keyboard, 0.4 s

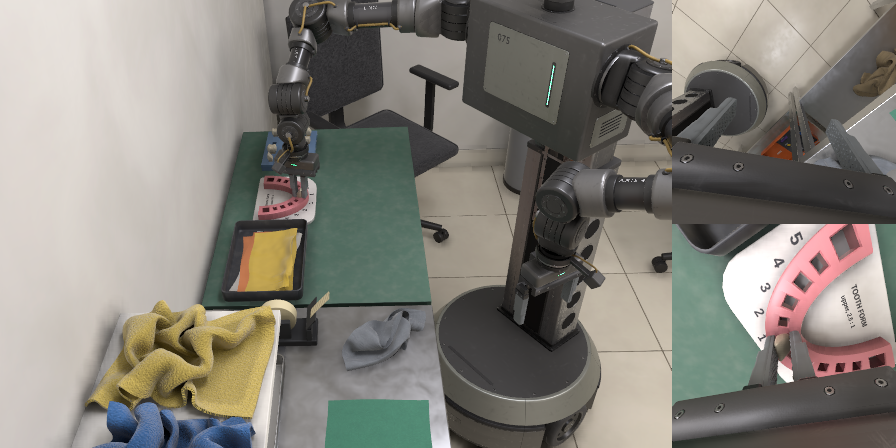R -148 1052 1448, 0 100 0, -96 0 28, 16. L 362 947 894, 0 100 1, -89 0 -45, 108. Base. Camera 1096, -3 63 78, 100 5 0

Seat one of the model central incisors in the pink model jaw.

R> a1 r3 x16
